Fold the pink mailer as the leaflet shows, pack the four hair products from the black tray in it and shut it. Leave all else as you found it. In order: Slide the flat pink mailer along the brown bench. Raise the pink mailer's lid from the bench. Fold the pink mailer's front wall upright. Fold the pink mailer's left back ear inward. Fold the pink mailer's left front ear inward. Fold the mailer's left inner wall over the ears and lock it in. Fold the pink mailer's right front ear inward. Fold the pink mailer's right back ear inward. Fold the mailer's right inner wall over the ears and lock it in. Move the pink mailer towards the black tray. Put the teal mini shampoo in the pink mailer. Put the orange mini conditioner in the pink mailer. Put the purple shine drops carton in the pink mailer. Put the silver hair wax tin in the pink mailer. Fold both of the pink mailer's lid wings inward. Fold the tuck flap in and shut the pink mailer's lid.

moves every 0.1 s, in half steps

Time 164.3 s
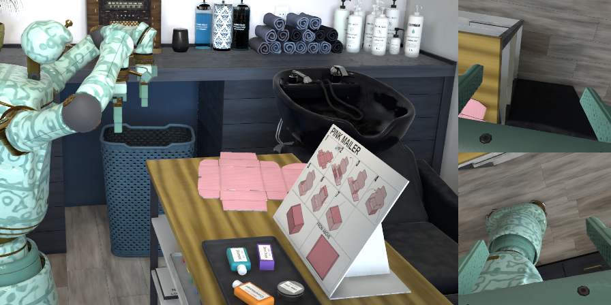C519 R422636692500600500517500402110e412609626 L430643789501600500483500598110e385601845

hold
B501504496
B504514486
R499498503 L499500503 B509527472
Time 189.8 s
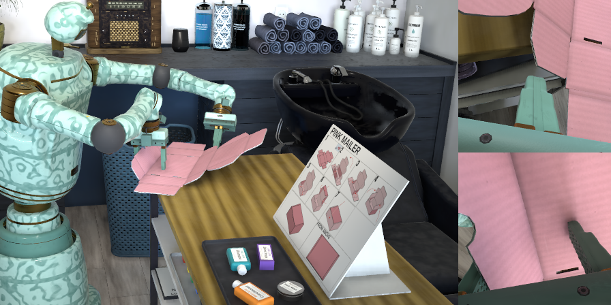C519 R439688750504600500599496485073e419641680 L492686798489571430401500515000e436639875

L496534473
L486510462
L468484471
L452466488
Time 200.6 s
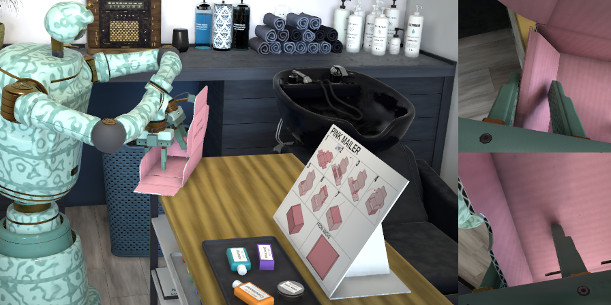C519 R444688749503600500598497482038e419640681 L467679780543590491479500402033e445618856

L506546504504500518486
L524524504501500502500
L543514505498502487490
L546512506498500479500
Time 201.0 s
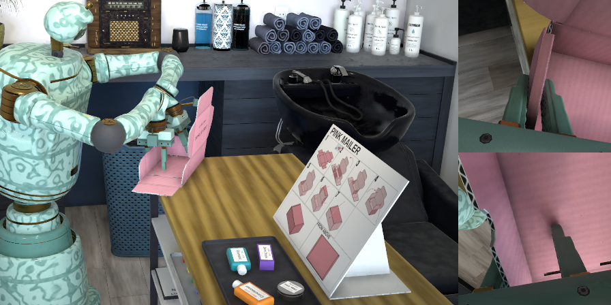C519 R444688749503600500598497481037e419641681 L472682780544589489479499402015e445621857

L529506505498500474485
R495520498499500507500 L514500506500500482500
L509502504500498491500
hold
hold
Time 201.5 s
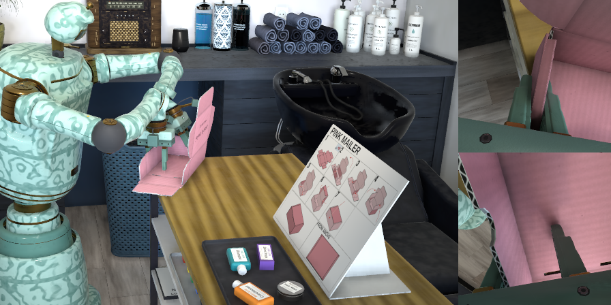C519 R445688749503600500598497481037e419640681 L474682780551585488479500402009e445622858

L507504501499498494508
L509508500
L506512499
R496518500 L506518499502498499508
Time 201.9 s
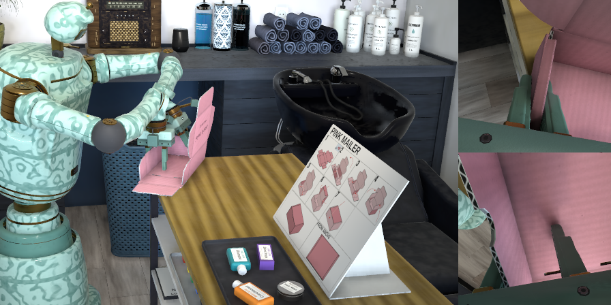C519 R445688749503600500598497481038e419640681 L474682780553584488479499402010e445622858

L504522500
L505524502
L505526502
L507528501
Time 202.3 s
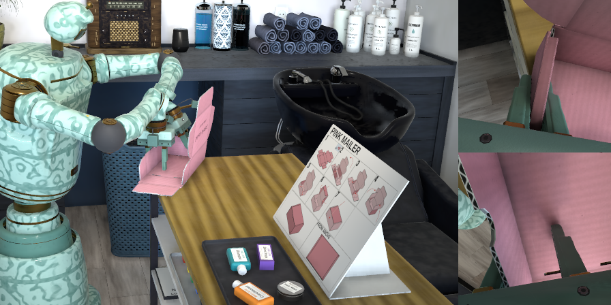C519 R445688749503600500598497481038e419640681 L474683780551585489479500402010e445623858

L507528501
hold
hold
L509516500498498492523
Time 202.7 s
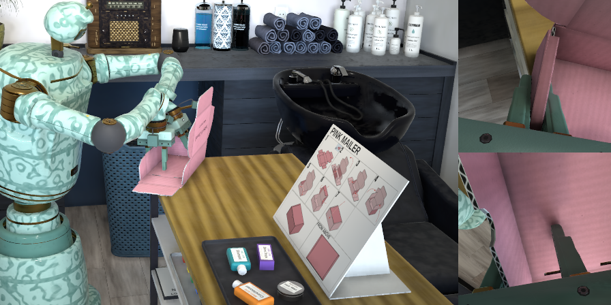C519 R445688749503600500598497481037e419641681 L474684780550586489479500402010e445623857

L511508499499500494540
L518494496501502502540
L522482491499506512525
L498490492499506521500
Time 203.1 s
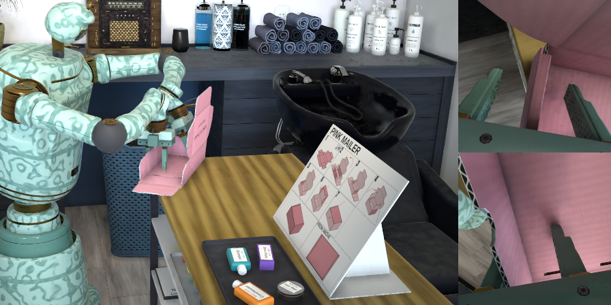C519 R445688749503600500598497481037e419640681 L476682779544589488477499403071e445622857

L469500500499502525512
L456510502499502530500
L455514500500502531505
L460520491502502530500
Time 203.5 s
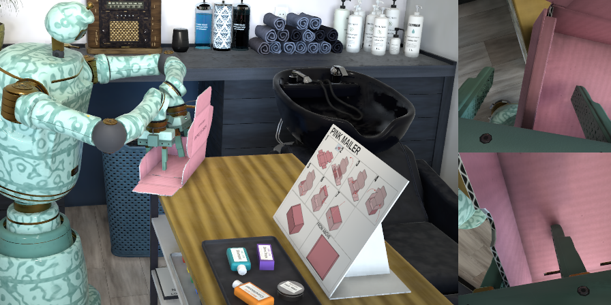C519 R445688749503600500598497481037e419640681 L466684779521597488476493403088e445624858

R496516500 L466528481502502526500e507512479
R496500500 L481534485501500515500
R493484499 L494532496501500506500
R493478499 L498526501
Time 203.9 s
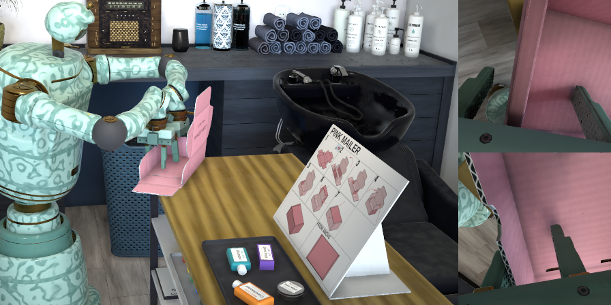C519 R444685749501600500598499481037e419639681 L463688777511598486476489403088e446626855

R495484494503500501524e496496493
R511492481508504494500e486514476
R526492467513506487524e475522459
R516490452516504483500e457526436
